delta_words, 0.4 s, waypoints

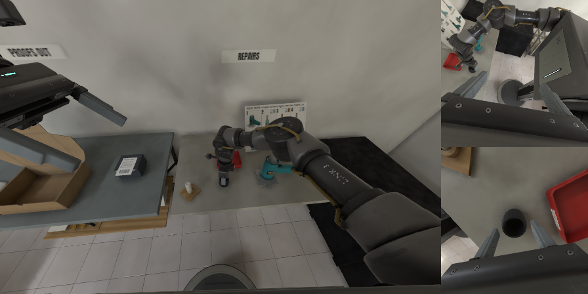R 21 671 446, 0 100 1, 15 -1 99, 67. L -195 152 177, 74 67 -8, 1 -13 -99, 110. Base. Camera 1496, 0 71 71, 100 0 0

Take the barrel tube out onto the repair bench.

R right 62 up 125 away 12 tipaway 8 cw 24 tipleft 9 close 10 L right 0 B500500500
